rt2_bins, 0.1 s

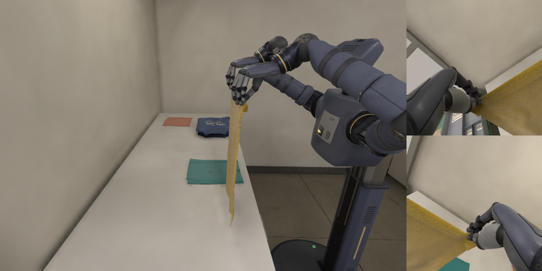R 522 -15 1328, 33 -1 -94, 94 -3 33, 0, tips 15 40 124, 23 52 126, 7 52 126, -13 47 122, -28 49 110. L 527 220 1327, 33 -1 -94, -94 4 -33, 0, tips 14 -40 125, 21 -52 126, 6 -54 127, -13 -46 122, -28 -49 109. Base. Camera 641 900 1487, 0 -93 -38, -100 0 0

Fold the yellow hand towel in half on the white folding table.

0 128 128 128 128 128 128 255 128 128 128 128 128 128 128 128 128 128 128 128 128 128 128 128 128 128 128 128 128 255 128 128 128 128 128 128 128 128 128 128 128 128 128 128 128 108 128 128
